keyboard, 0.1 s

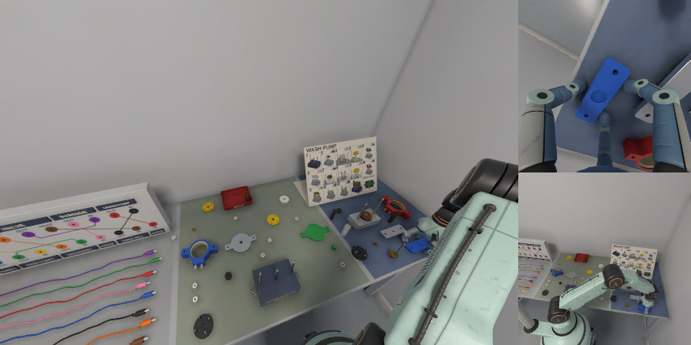R 659 684 366, 0 100 0, -31 0 95, 64, tips 0 -40 147, 34 20 147, -34 20 147. Base. Camera 700, 0 64 77, 100 0 0

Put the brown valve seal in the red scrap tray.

> r13 x1 thumb 0 1 0 index 0 -1 0 middle 1 0 1
